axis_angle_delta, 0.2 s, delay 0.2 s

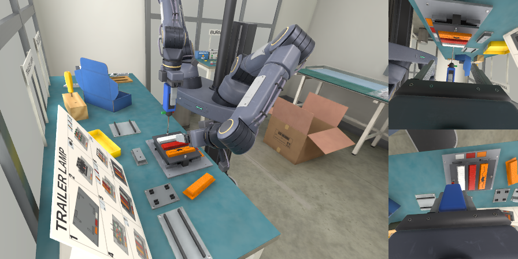R 390 84 204, 0 -1 -100, 31 95 -1, 42. L 454 274 159, -26 -82 -50, 95 -30 0, 90. Base. Camera 912 661 525, -66 -56 -50, -68 72 10

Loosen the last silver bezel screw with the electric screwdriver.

right position: -0.1 -0.1 -0.9; rotation: 0.97 0.15 0.18 0.5; gripper: 3.2
left position: 0.0 0.0 0.0
base: 0.0 0.0 0.0
